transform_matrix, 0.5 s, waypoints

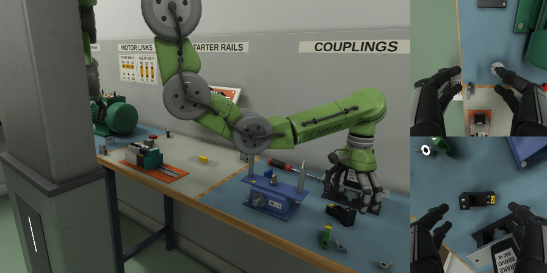R 423 -529 68, -1 0 -100, 53 85 0, 104, tips 19 -60 147, 18 60 147, -18 60 147, -18 -60 147. L 292 546 140, 0 0 -100, 100 0 0, 61, tips 19 38 147, 18 -39 147, -18 -39 147, -18 38 147. Base. Camera -328 -606 439, 75 58 -30, 62 -79 1
right matrix: -0.848 0.531 -0.006 0.423 0.531 0.848 0.001 -0.529 0.005 -0.003 -1.000 0.068; gripper: 0.104; thumb: 0.019 -0.060 0.147; index: 0.018 0.060 0.147; middle: -0.018 0.060 0.147; ring: -0.018 -0.060 0.147
left matrix: 0.003 1.000 -0.004 0.292 1.000 -0.003 0.000 0.546 0.000 -0.004 -1.000 0.140; gripper: 0.061; thumb: 0.019 0.038 0.147; index: 0.018 -0.039 0.147; middle: -0.018 -0.039 0.147; ring: -0.018 0.038 0.147
base: 0.000 0.000 0.000

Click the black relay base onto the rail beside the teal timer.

right matrix: -0.847 0.532 -0.003 0.422 0.532 0.847 -0.001 -0.529 0.002 -0.002 -1.000 0.044; gripper: 0.082; thumb: 0.019 -0.049 0.147; index: 0.018 0.048 0.147; middle: -0.018 0.048 0.147; ring: -0.018 -0.047 0.147
left matrix: 0.003 1.000 -0.004 0.292 1.000 -0.003 0.001 0.546 0.001 -0.004 -1.000 0.140
